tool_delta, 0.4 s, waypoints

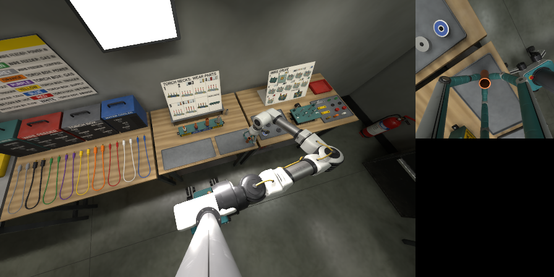R 321 1010 434, 0 100 0, -73 0 -68, 23, tips 0 -18 199, 16 8 199, -16 9 199. Base. Camera 1074, -1 92 40, 100 1 0

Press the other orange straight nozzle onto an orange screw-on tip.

R468528440500500500484t500510496i487493494m513492494 B500500500
